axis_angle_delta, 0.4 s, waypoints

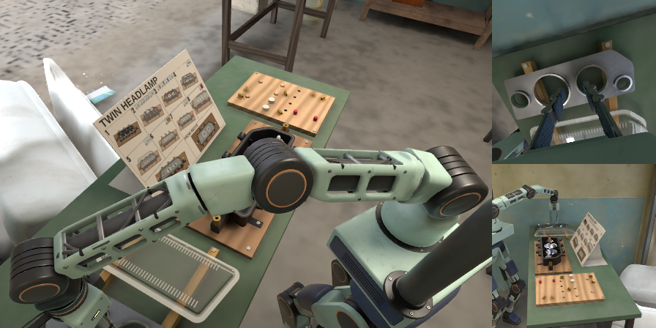R 185 674 61, 0 -1 -100, 82 58 0, 44. Base. Camera -92 542 765, 56 -37 -74, -49 -87 6

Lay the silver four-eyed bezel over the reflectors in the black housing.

position: 0.0 0.2 -0.5; rotation: 0.54 0.05 0.84 0.8
